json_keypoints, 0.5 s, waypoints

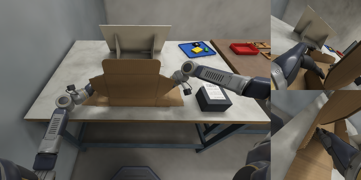R 510 -141 774, 1 -4 -100, 5 100 -4, 30, tips 56 104 74, 27 144 97, 4 154 102, -18 145 98, -40 123 85. L 543 128 861, 13 -97 -21, -98 -9 -18, 96, tips 15 12 122, 23 -103 125, 7 -104 125, -10 -41 66, -21 -39 60. Base. Head 0 50. Camera 108 0 1326, 64 0 -76, 0 -100 0
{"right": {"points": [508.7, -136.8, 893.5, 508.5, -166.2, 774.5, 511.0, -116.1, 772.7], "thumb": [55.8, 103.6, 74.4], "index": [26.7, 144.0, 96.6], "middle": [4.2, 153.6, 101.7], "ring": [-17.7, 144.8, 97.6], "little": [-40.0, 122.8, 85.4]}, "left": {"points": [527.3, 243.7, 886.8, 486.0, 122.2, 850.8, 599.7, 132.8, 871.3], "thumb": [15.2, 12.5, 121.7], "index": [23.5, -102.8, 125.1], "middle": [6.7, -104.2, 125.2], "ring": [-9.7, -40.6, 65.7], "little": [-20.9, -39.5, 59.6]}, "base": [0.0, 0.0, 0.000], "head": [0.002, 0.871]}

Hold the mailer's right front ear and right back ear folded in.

{"right": {"points": [509.2, -133.5, 884.4, 507.6, -162.9, 766.7, 509.2, -127.1, 763.2], "thumb": [55.7, 103.8, 75.1], "index": [26.6, 144.0, 96.6], "middle": [4.5, 133.7, 119.4], "ring": [-17.9, 144.9, 97.5], "little": [-40.1, 122.8, 85.3]}, "left": {"points": [527.6, 239.9, 883.1, 492.2, 121.2, 850.1, 581.2, 124.7, 865.7], "thumb": [14.8, -4.2, 124.6], "index": [23.4, -88.5, 125.3], "middle": [6.0, -88.8, 124.9], "ring": [-10.0, -41.0, 64.9], "little": [-20.6, -39.6, 59.1]}, "base": [0.4, -0.2, 0.000]}
